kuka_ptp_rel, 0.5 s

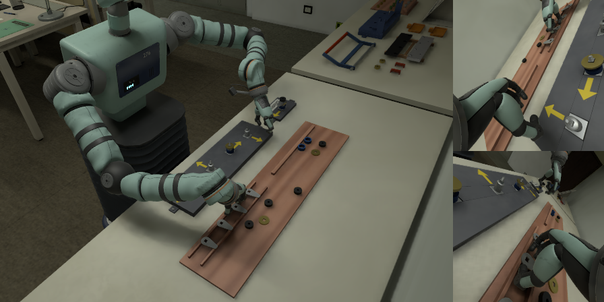R joints 58 25 -14 66 105 -111 -29, 590 -137 9, 0 0 -100, 1 100 0, 20, tips 13 17 90, 14 62 91, 6 37 62. L joints 52 64 -45 123 71 -79 66, 496 172 53, 0 0 -100, -91 42 0, 23, tips 13 -15 90, 13 -64 91, 5 -37 62. Torso joints 180. Base. Camera 991 -681 795, -47 60 -65, 81 58 -5

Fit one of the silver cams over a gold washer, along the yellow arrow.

R: PTP_REL {A1 0.03, A2 0.05, A3 0.02, A4 -0.06, A5 0.06, A6 -0.04, A7 -0.03}
R: GRIP(9.8)
R: SET_thumb({thumb_x 1.0, thumb_y 2.0, thumb_z 0.0})
R: SET_index({index_x 0.9, index_y -7.1, index_z 0.0})
